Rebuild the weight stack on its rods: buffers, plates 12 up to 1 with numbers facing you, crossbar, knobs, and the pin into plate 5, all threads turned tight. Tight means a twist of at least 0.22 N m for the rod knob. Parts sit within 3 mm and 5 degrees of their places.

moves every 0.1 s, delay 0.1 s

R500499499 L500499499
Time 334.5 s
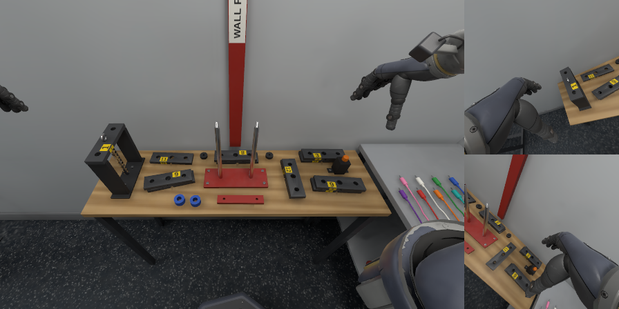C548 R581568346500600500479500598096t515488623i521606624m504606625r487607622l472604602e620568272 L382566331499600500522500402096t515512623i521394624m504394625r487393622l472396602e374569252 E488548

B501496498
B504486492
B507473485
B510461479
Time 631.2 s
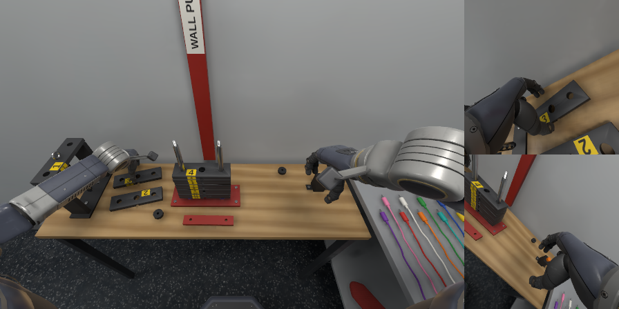C548 R553597314503600501481499598063t515508624i524586626m507586626r490540566l478539559e625566259 L406652366484599499525503403067t515495625i524412626m506412626r490460566l478461560e384588272 E500548

R553494500499497501500e499518446
R552494500500497501500e495518457
R550494500500497501500e494515468
R547494500499498501500e496510477
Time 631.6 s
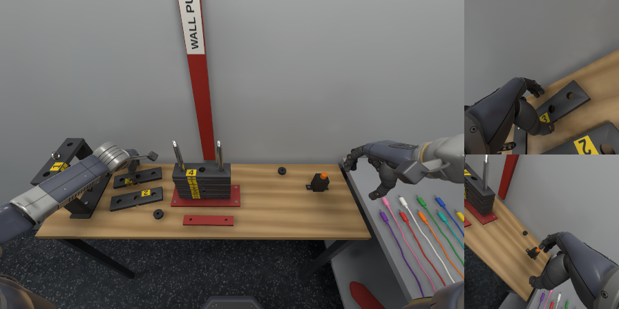C548 R579594315500600501476499597063t515508624i524586626m507586626r490540566l478539559e624577230 L406652366483599499525503403067t515495625i524412626m506412626r490460566l478461560e384588272 E500548

R536495499499498501500
R524497499
R512498499
R503499499
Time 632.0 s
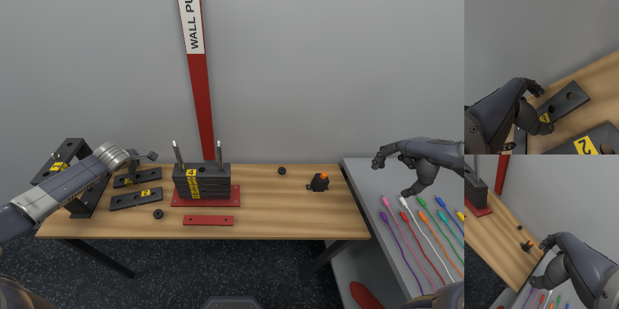C548 R591592315499600500474500597063t515508624i524586626m507586626r490540566l478539559e623579226 L406652366483599499525503403067t515495625i524412626m506412626r490460566l478461560e383588272 E500548

hold
hold
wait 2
R499499499
L499499500
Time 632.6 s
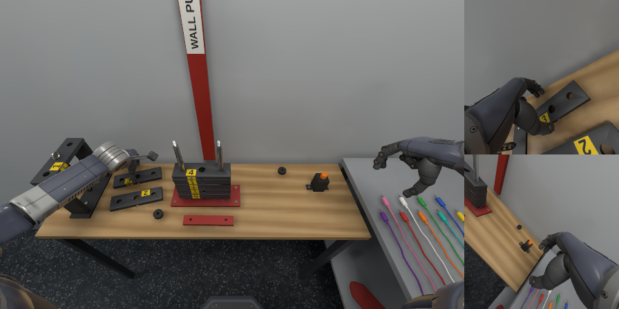C548 R591592315499600500475500597063t515508624i524586626m507586626r490540566l478539559e623578227 L406652366483599499525503403067t515495625i524412626m506412626r490460566l478461560e384588272 E500548

R499500499
hold
hold
L500505499
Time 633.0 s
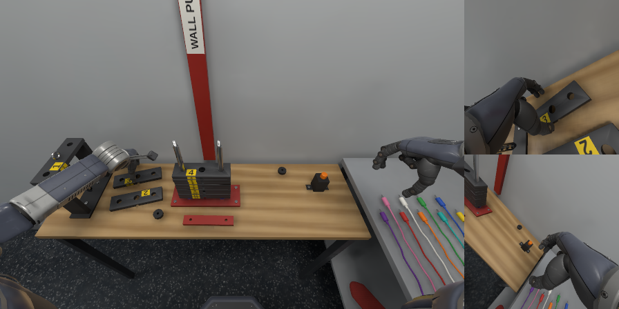C548 R591592315499600500475500597063t515508624i524586626m507586626r490540566l478539559e623579227 L406652367483599499525503403067t515495625i524412626m506412626r490460566l478461560e384588272 E500548

L500512499
L500515499
L500514499
L500513499
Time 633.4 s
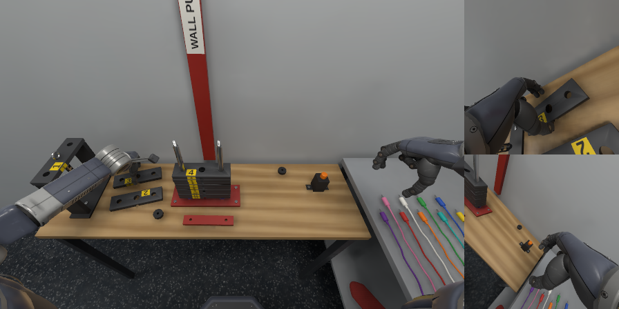C548 R591592315499600500475500597063t515508624i524586626m507586626r490540566l478539559e623579227 L406656367483599499525503403067t515495625i524412626m506412626r490460566l478461560e385591272 E500548

L500511499
L500506499
L500501499
hold
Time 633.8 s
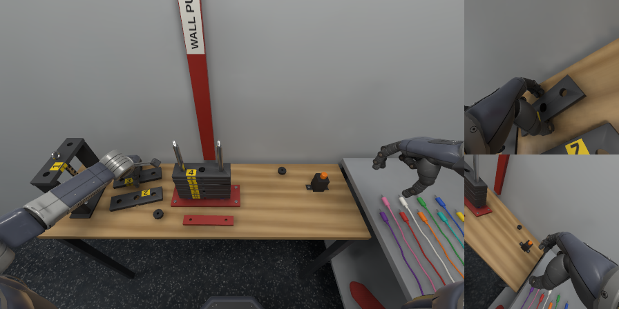C548 R591592315499600500475500597063t515508624i524586626m507586626r490540566l478539559e623579227 L406661367484599498525503403067t514495625i524412626m506412626r490460566l478461560e386593273 E500548

Lt501500500i500499500
Lt501497500i500503500m500504500
Lt501489500i500511500m500512500
Lm500512499
Lt501489500i500511500m500511499
Lt501500500i500505500m500501499
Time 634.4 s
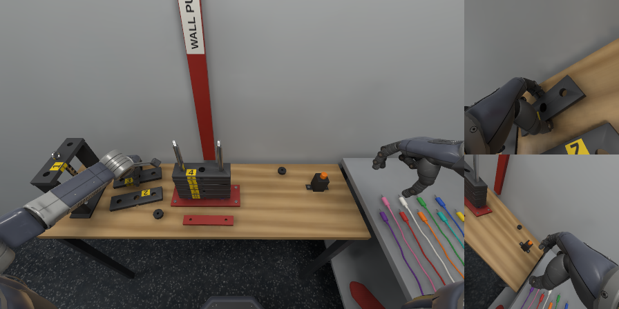C548 R591592315499600500475500597063t515508624i524586626m507586626r490540566l478539559e623579227 L406661367483599499525503403052t514488625i524420626m506421626r490460566l478461560e386593273 E500548

Lt501494499i499503499m500504498
Lt502478497i499510499m500511497r500500498l501499498
Lt503464492i498517497m499518495r500500497
L500500498t504462490i498519496m499519494r500500497l501500497
L500495498t504461489i498521496m499522494r500500497l500500497
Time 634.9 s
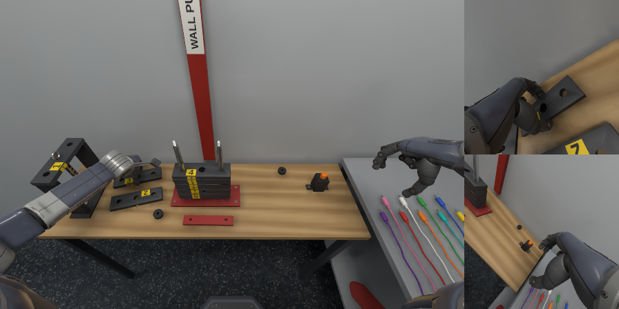C548 R591592315499600500475500597063t515508624i524586626m507586626r490540566l478539559e623579227 L406661367484599499525503403049t514486624i523422626m506422625r490460564l479460558e386593272 E500548

L500487499i499521495r500500497
L502473499m500522493r500500497l500500498e494486502
L507459498501501500500t502460488r500500497l501499498e492479503
R501499497 L515448494501502500500e492477503
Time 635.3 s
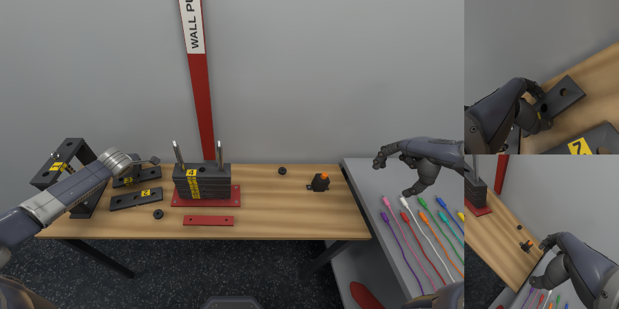C548 R591592315499600500475500597063t515508624i524586626m507586626r490540566l478539559e624578226 L406656366484599498525502403048t516487625i524423625m506424626r490460561l479460555e385590272 E500548

L522445493500503500500r500499498l500499498e494478505
L524446492500504500500e496477508
L525447493500504500500e497476509
L524447493500503500500i497519496r500499498l500499499e499475511
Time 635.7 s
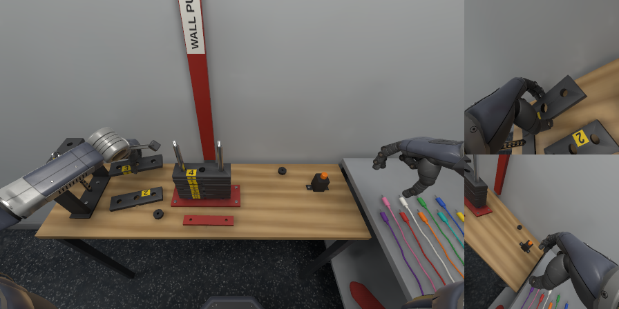C548 R591592315499600500475500597063t515508624i524586626m507586626r490540566l478539559e623579226 L414635364484599500521503402048t515487625i525423625m507423626r490460558l479459552e382581273 E500548

L525447492500503500500e501475513
L525447491500504500500e502474513
L525448492499504500500r499498499l500500499e504472515
L524448492499504500500e506471515
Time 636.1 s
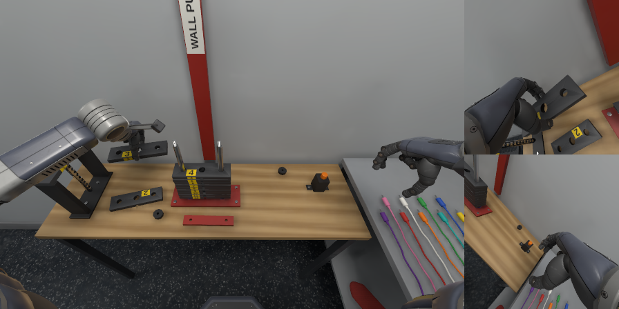C548 R591592315499600500475500597063t515508624i524586626m507586626r490540566l478539559e623579226 L426610360484599501515503401048t515487625i524423625m507423626r490459556l478458551e382567279 E500548

L525448492500504500500e507472515
L526449492500503500500e510473516
L530454490500503500500e512475517
L538464488500504500500e516478520
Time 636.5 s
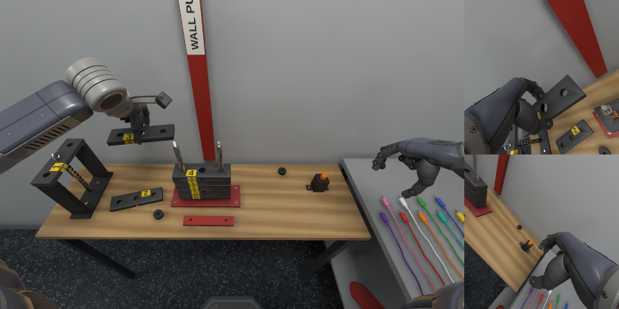C548 R591592315499600500475500597063t515508624i524586626m507586626r490540566l478539559e623578226 L438589357483599501510503400048t515487625i524423625m507423626r490457556l478458551e386555286 E500548

L546477485500504500500e521483524
L551491484500504500500e525487526
L551499484500503500500e528492527
L547502485500503500500e529494525
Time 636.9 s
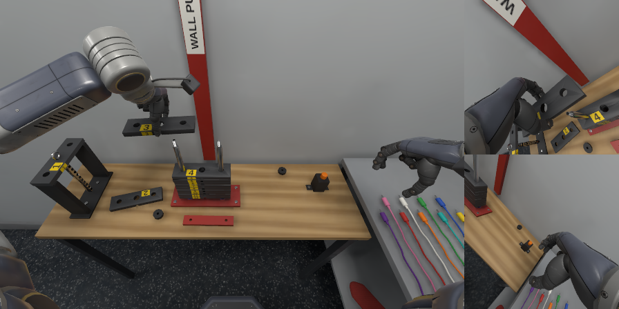C548 R591592315499600500475500597063t515508624i524586626m507586626r490540566l478539559e623579226 L455582352484599502504503400048t515487625i524423625m507423626r490457556l478458551e394551294 E500548

L541501486500503500500e527494521
L530500489e522497516
L519498492500501500500e515497510
L509497496
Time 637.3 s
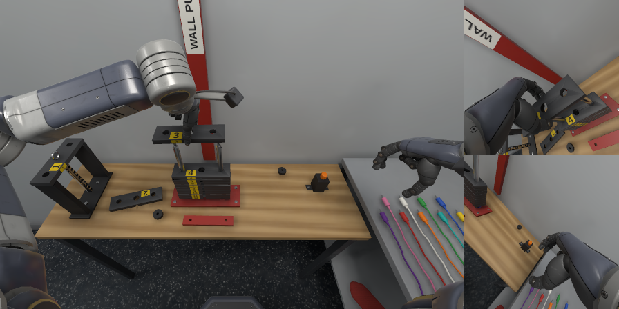C548 R590592315499600500475500597063t515508624i524586626m507586626r490540566l478539559e623579226 L473584346483599503500503400048t515487625i524423625m507423626r490457556l478458551e405549303 E500548

hold
hold
Lt501460488i499519496
hold
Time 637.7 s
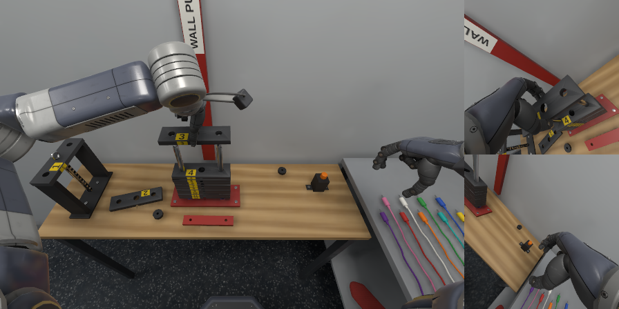C548 R590592315499600500475500597063t515508624i524586626m507586626r490540566l478539559e623579226 L476584345483599503499503400048t515487625i524423625m507423626r490457556l478458551e407548305 E500548

hold
hold
L499497498
hold
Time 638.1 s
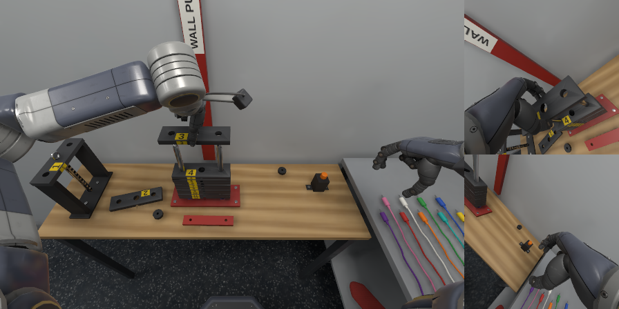C548 R590592315499600500475500597063t515508624i524586626m507586626r490540566l478539559e623579226 L476584345483599503499503400048t514487625i525423625m507423626r490457556l478458551e407548305 E500548

hold
L499496498
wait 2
L500502500499499500500
L500508501
L499512500500499501500
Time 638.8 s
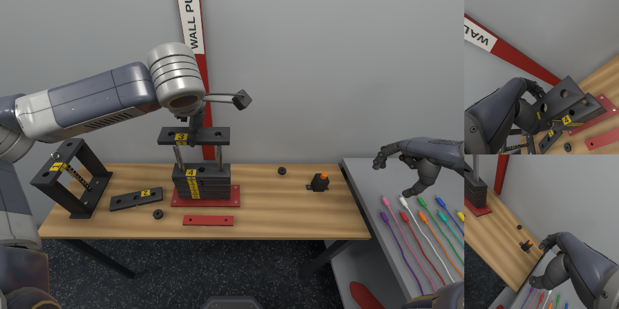C548 R590592315499600500475500597063t515508624i524586626m507586626r490540566l478539559e623579226 L476585345483599502500502400048t514487625i525423625m507423626r490457556l478458551e407549305 E500548

L499514499t504460489m498521493
L500515498
L500516498e497507500
L499521498e498510500
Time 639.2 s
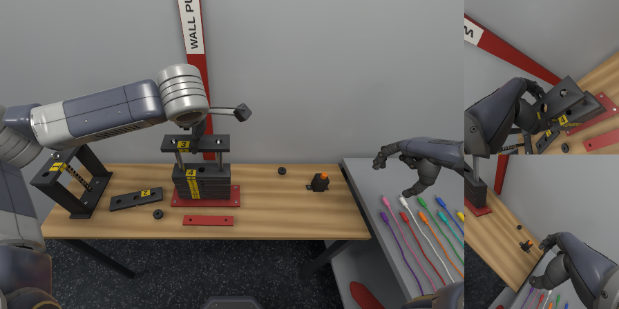C548 R590592315499600500475500597063t515508624i524586626m507586626r490540566l478539559e623579226 L476594346482598502501502400048t514487625i525423626m506423626r490457556l478458551e407553305 E500548

L499527498e497514500
L499534498e498516500
Re501500501 L499537498e499520500
L499531498e500517500
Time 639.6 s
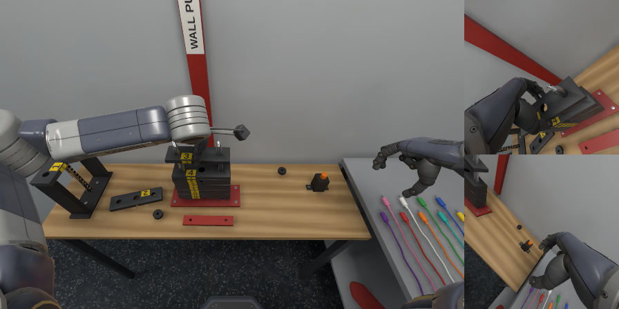C548 R590592314499600500475500597063t515508624i524586626m507586626r490540566l478539559e623578226 L476606346483598502500502400048t514487625i525423626m506423626r490457556l478458551e407558305 E500548

L499522498e501512500
L499514498e501508500
L499508498e501505500
L499502498e501502500
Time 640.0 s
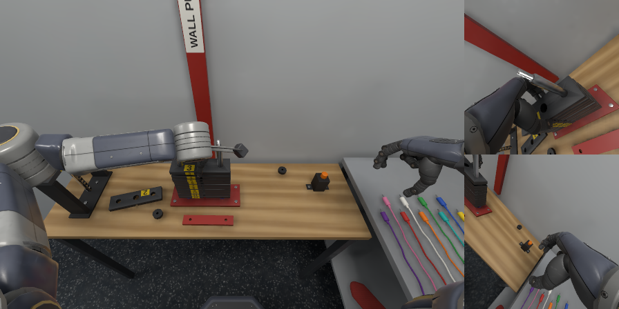C548 R590592314499600500475500597063t515508624i524586626m507586626r490540566l478539559e623578226 L476618346482598502500502400048t514487625i525423626m506423626r490457556l478458551e406564305 E500548

hold
hold
hold
L499500498t503470493i498514497m499516495
